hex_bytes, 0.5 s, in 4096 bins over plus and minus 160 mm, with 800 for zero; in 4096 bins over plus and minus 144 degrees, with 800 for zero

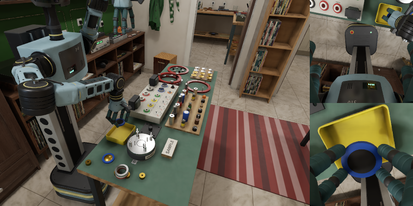R -162 580 696, 1 100 0, -63 0 -77, 39, tips 19 -27 131, 19 28 131, -19 28 131, -19 -27 131. L -130 170 852, 0 100 0, -19 0 -98, 112, tips 19 66 131, 19 -66 131, -19 -66 131, -19 66 131. Base. Camera 680, 2 56 83, 100 -3 0

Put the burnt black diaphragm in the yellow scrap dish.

7C97F988A7FE7FE78FC86800800800800800800800800800800800800800800800800800800000800800800800800800800800800800800800800800800
